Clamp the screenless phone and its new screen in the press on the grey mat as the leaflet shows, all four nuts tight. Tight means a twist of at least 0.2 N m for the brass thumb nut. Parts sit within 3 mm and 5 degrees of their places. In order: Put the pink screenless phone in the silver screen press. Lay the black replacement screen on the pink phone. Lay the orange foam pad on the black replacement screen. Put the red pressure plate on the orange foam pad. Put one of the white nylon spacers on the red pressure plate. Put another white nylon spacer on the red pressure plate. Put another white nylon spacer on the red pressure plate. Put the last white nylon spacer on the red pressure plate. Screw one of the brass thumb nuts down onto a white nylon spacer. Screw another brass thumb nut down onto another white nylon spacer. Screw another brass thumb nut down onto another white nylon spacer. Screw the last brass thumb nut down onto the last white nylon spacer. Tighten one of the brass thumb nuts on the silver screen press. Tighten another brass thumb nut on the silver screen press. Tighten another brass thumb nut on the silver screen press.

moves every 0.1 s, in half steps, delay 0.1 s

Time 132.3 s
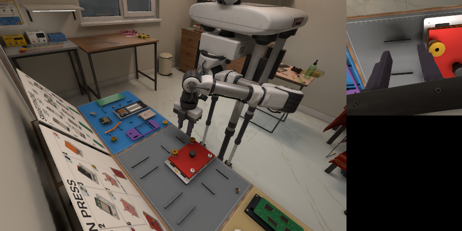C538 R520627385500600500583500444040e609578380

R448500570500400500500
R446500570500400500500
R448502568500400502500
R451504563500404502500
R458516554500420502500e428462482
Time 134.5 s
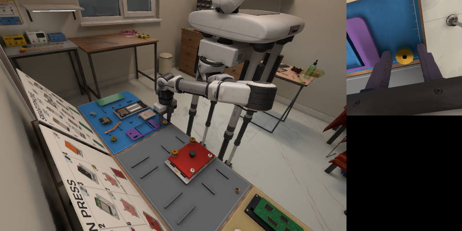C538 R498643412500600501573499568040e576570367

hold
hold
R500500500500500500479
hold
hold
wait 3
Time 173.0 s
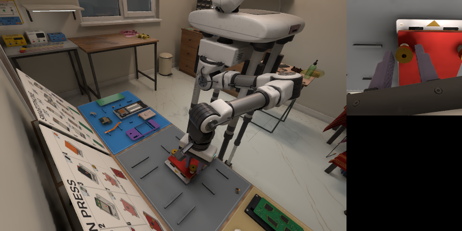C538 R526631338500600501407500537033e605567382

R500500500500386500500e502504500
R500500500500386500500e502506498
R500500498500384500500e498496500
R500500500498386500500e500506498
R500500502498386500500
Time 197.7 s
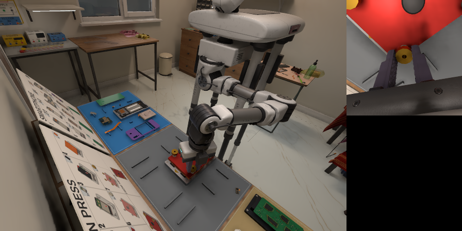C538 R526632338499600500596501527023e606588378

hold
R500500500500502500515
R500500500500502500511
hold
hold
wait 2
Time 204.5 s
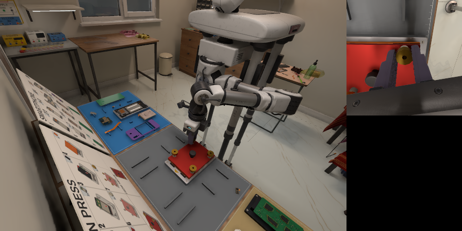C538 R529632373500600500558500582023e617586387

R500500498500522500500
R500500498500516500500
R500500498500516500500
R500500498500516500500e498496500
R500500498500514500500e502482504
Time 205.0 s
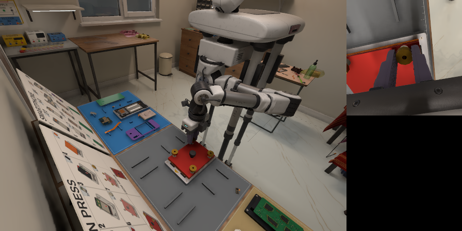C538 R529632373500600500574500568023e617588387

R500500498500514500500e503476506
R500500498500514500500e503478506
R500500498500516500500
R500500500500498500500e502502500
Re498506498
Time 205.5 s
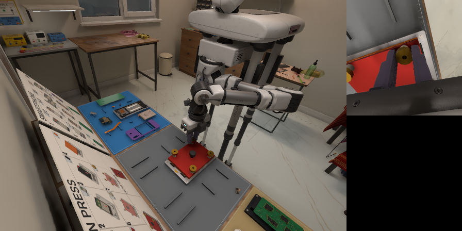C538 R529632373500600500581500558023e618584388

hold
hold
hold
R500500500500508500500
R500500500500516500500
R500500500500514500500
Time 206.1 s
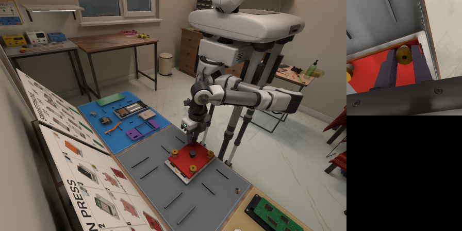C538 R529632373500600500581500559023e617585388

R500500500500508500500
hold
hold
R500500500500502500515
R500500500500502500512
hold
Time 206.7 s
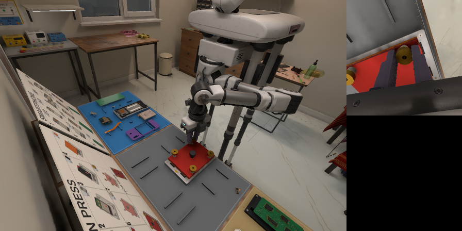C538 R529632373500600500584500554023e617586388

hold
hold
hold
R500496500
R498480498500496500500
R496464496500488500500
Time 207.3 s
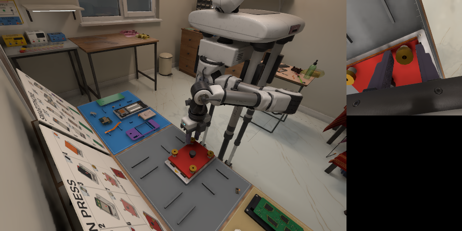C538 R529632373500600500584500554035e617585388

R493470493500456500500
R489486489500424498500
R485498486500404498500
R482500484498396500500
R482500482498394500500
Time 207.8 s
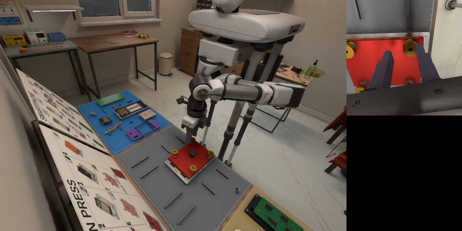C538 R527627371501600501550499587035e615577387

R482498482500394500500
R482500482500394500500
R482500482498396500500
R482500482498396500500e483488490
R482500484498394500500e483496488
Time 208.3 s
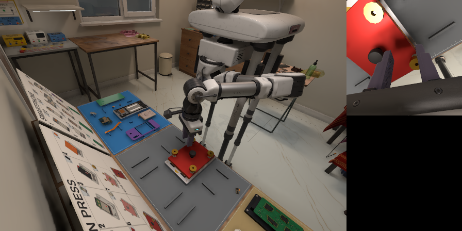C538 R522627366501600501458500591035e610566386

R482500484498394500500e484506484
R482500484498394500500e483502486
R480500482500394502500e483498488
R482500482500396500500e482506484
R482500482498396500500e481496488
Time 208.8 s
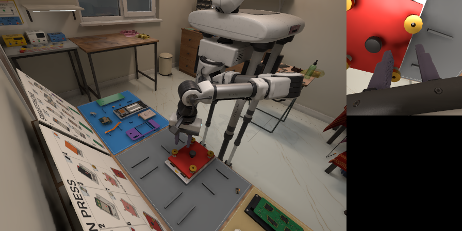C538 R517627362500600501402500518035e605566383

R482500484498394500500e481498488
R482498482498394500500e482504486
R482500482500396500500
R484502484500400500500e479490492
R485504488500410500500e485506488
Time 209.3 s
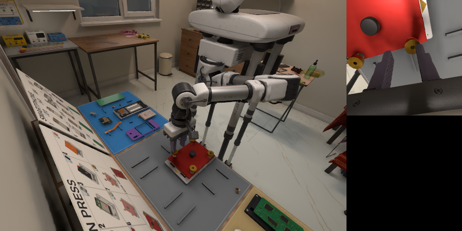C538 R512627357500600501435501424035e599565379

R491520491500444500500e491520487
R496534496e497518492
R498528500e499516494
R500512500498500500465
hold
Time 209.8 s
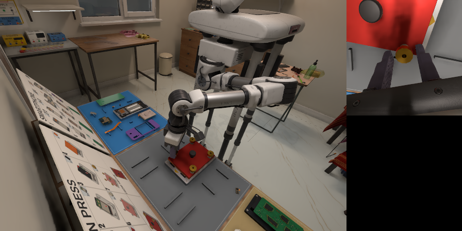C538 R510632355500600501464501407035e598569377

hold
R500500500
hold
hold
hold
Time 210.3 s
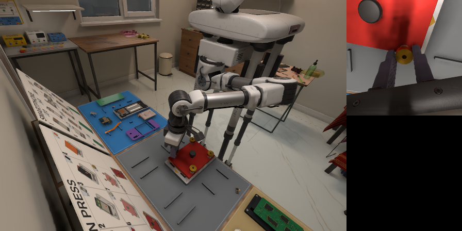C538 R510632355500600500464500407025e598569377

hold
R500500500500542500500
R500500500502584500500
R500500500502604500500
R500500500502604500500
R500500500502604500500
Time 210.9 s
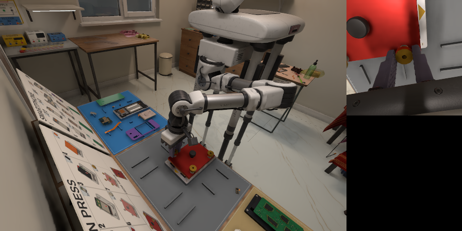C538 R510632355500600500425500434025e598573376

R500502500500604500500
R500502502500604500500e497532492
R500500502500604500500
R500502502502604500500
R500502502502604500500
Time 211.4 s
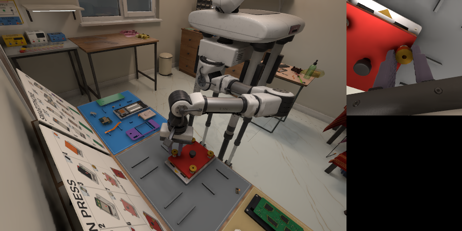C538 R510632355500600500402500522025e598580374

R500502500502604500500
R500502500502604500500
R500502500500604500500
R500502500500604500500
R500502500502604500500
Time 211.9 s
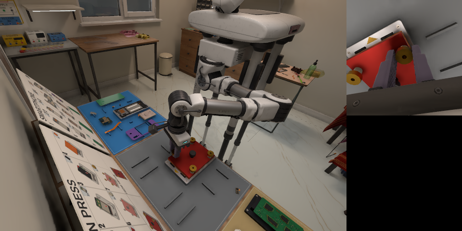C538 R510632355500600500460500592025e598585373

R500502500502600500500e502504500
R500502500502578500500e500486502
R500502500500556500500
R500502500500544500500
R500500500500540500500
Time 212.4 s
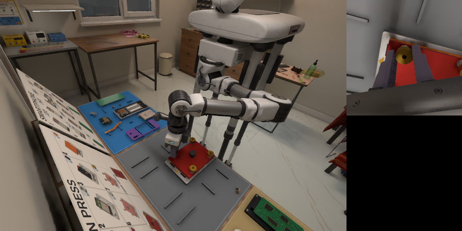C538 R510632355500600500535500594025e598585373

R500502500500540500500
R500502500502540500500
R500502500502540500500
R500502500500540500500
R500502500500542498500
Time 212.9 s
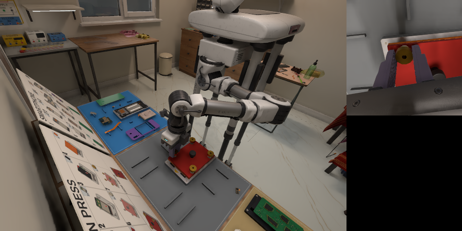C538 R510632355500600500566500575025e598587373

R500502500500542498500
R500502500500540500500
R500502500500538500500
R500500500500530500500e498496500
R500500500500522500500e500484502
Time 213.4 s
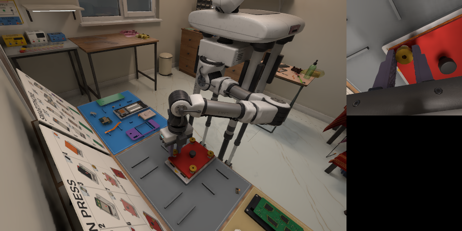C538 R510632355500600500590500544025e598588372

R500500500500516500500e504478504
R500500500500516500500e504480504
R500500500500496500500e496508498
hold
hold
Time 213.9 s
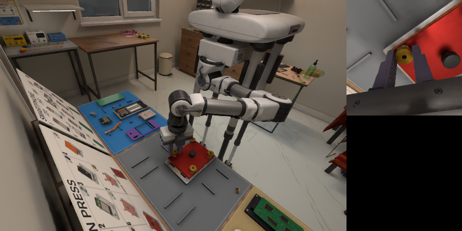C538 R510632355500600500592500538024e598587373

hold
hold
R500500500500508500500
R500500500500516500500
R500500500500514500500
hold
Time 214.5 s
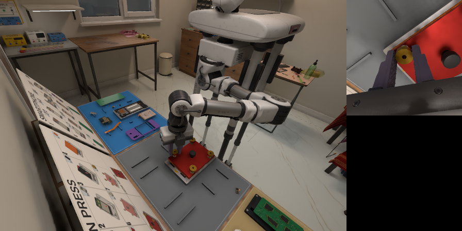C538 R510632355500600500595500533024e598587373

hold
R500500500500512500500
R500500500500520500500
R500500500500516500500
hold
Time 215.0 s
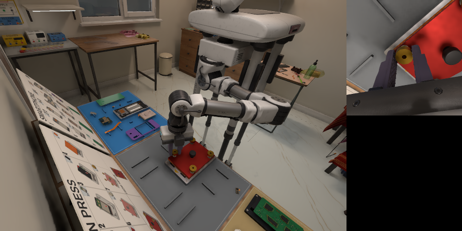C538 R510632355500600500597500523024e598587373

hold
R500500500500516500500
R500500500500532500500
R500500500500540500500
R500500500500540500500e500486502
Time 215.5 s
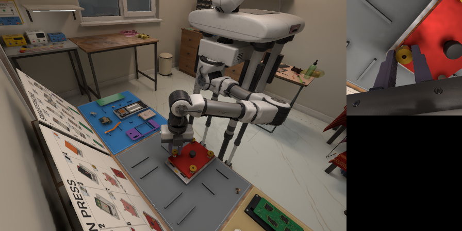C538 R510632355500600500600500508023e598588372

R500500500500542498500e502470504
R500500500500498500500e502502500
hold
hold
hold
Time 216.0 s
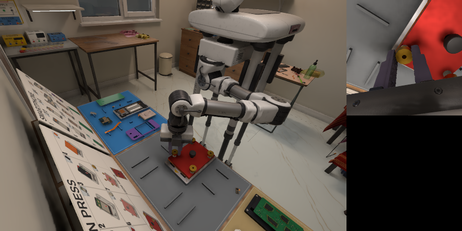C538 R510632355500600500600500498023e598587373

hold
R500500500500508500500
R500500500500516500500
R500500500500516500500
hold
hold
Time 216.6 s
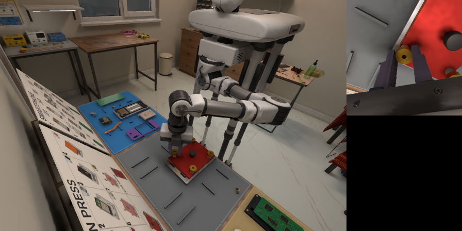C538 R510632355500600500600500491023e598588373

R500500500500502500515
R500500500500502500512
hold
hold
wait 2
R500496500
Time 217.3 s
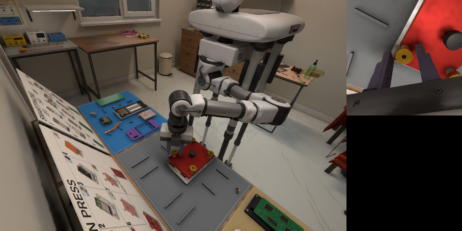C538 R510632355500600500600500490035e598588373

R504478500500494500500e505470507
R508462501502484500500e507442513
R514468500502452500500e508446515
R518486500500418500500
R522500501500398500500
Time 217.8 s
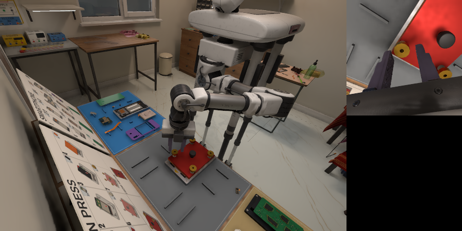C538 R512626355500600500599500514035e600578375

R528500499500392500500
R528500499500390500500
R528500501500390498500
R528500501500390500500e520486520
R530500499500390500500
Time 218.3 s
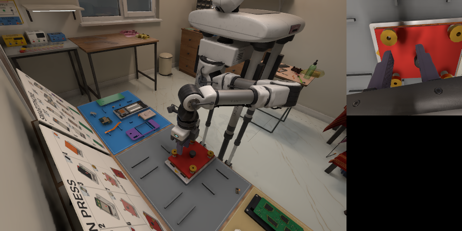C538 R519626355500600500544500590035e606571381

R528500499500390500500
R528500499498390500500
R528500501498390500500
R528500501500392500500e517482524
R528500499500392500500e520506516
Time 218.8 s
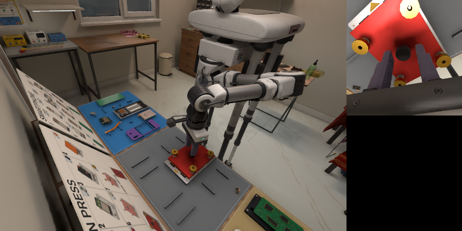C538 R526627355500600500448500585035e611565388

R528500499500390500500e520512514
R528500501500390500500e516494520
R528500501500390500500e520504518
R528500499500390498500e518502518
R528500499500390498500e516496520
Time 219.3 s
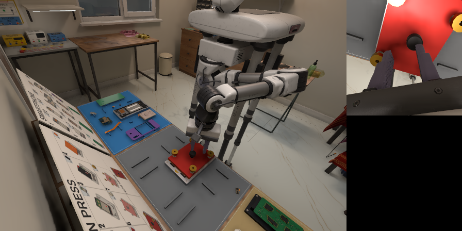C538 R533626355500600500401500513035e616566392

R528500501500392498500e518504518
R528500501498392500500e518498522
R528500499498390500500e516500520
R528500499500390500500e518502520
R524500501500396500500e514494520
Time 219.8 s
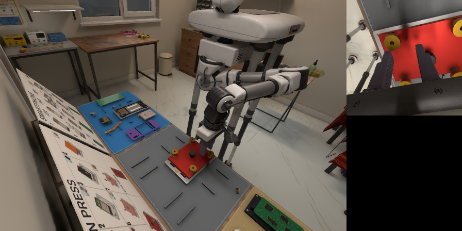C538 R541626355500600500443500418035e621566399

R520504500500408500500
R514520502500442498500
R508534501
R502528500
R502514500500500500465
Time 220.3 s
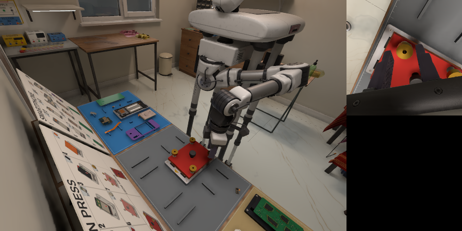C538 R545630355500600501493501400035e622564401

hold
hold
hold
hold
hold
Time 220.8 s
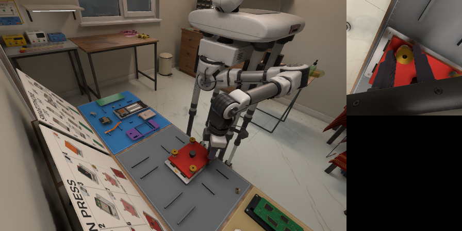C538 R545632355500600501493501400024e623565401

hold
hold
R500500500500542500500
R500500500500586500500
R500500502500604500500
R500500502502604500500e507540491
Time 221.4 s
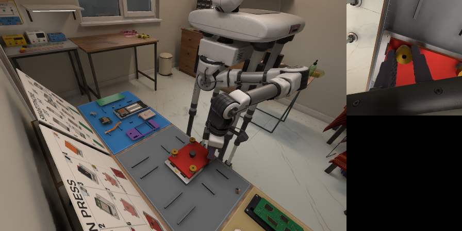C538 R545632355500600500465500406023e623568400

R500500502502606500500
R500500502502606500500
R500500502502604500500
R500500502502604500500
R500500502502604500500
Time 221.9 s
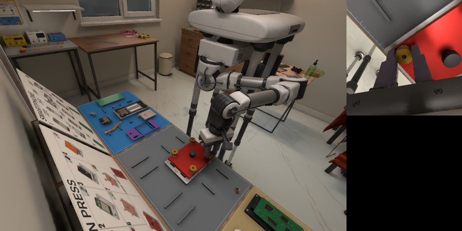C538 R545632355500600499403500474023e625576398

R500500502504606500500
R500500502504606500500
R500500502502604500500
R500500502502604500500
R498500502502604500500e499530492
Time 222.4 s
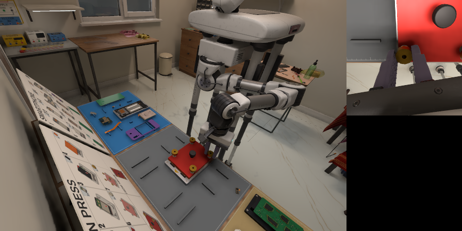C538 R545632355500600500423500563023e625583397

R498500502502606500500e499520494
R500500502502602500500e500490502
R500500502502580500500
R500500502502558500500
R500500502502546500500
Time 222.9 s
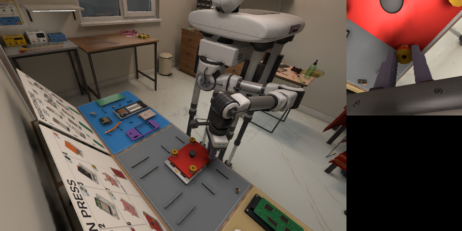C538 R545632355500600499500501600023e625585397

R500500502502542500500
R500500502502542500500
R500500502502544500500
R498500502502544500500
R498500502502542498500
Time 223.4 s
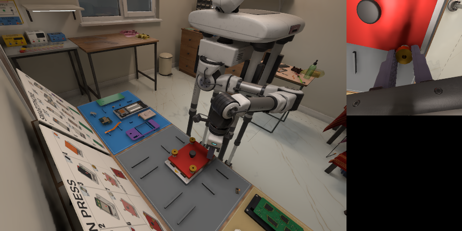C538 R545632355500600499543501590023e625588396

R500500502502542498500e498474502
R500500502502544500500e499466506
R500500502502544500500
R500500502502544500500
R498500502502544500500
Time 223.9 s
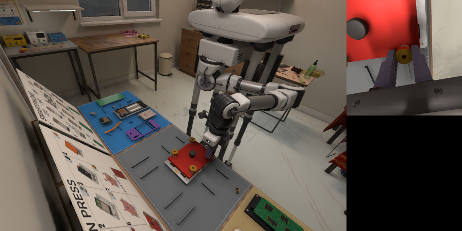C538 R545632355500600499571501570023e625584397

R498500502502542500500
R498500502502532500500
R500500502502522500500
R500500502502518500500
R500500500500496500500
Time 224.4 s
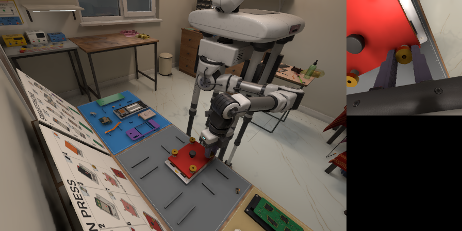C538 R545632355500600500589500546023e625586396

hold
hold
hold
hold
R500500500500506500500
R500500500500514500500
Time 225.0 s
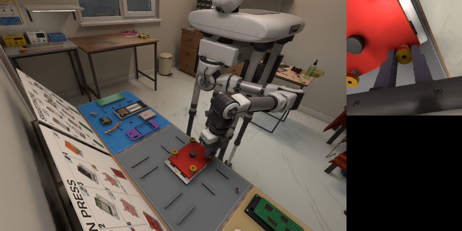C538 R545632355500600500589500546023e625586396

R500500500500514500500
hold
hold
R500500500500504500515
R500500500500504500512
hold
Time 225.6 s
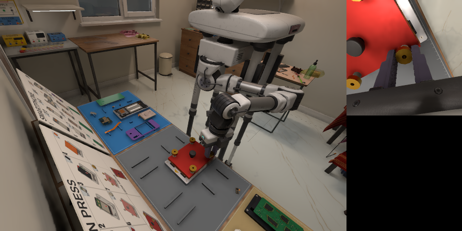C538 R545632355499600500591501541023e625587396

hold
R500496500
R496480504500496500500
R488464513500492498500e494452501
R463470538500486498500e486430498
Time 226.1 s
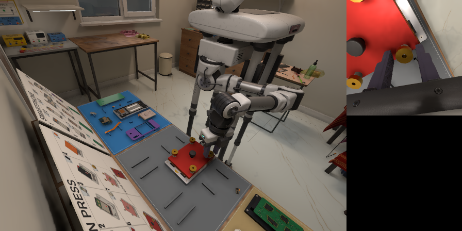C538 R545630356500600500591500542035e624583396

R440486564500482500500e477446487
R429500576502480500500e471468474
R431506573502482500500
R456520547
R482534520500496502500
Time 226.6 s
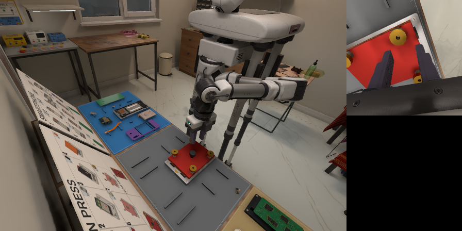C538 R530627372501600500584499555035e617573391

R498528504
R500514498
hold
hold
hold
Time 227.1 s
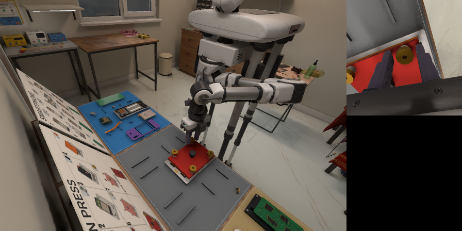C538 R529632373500600500583500556035e618575390

R500500500500500500465
hold
hold
hold
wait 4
R500498500500518500500
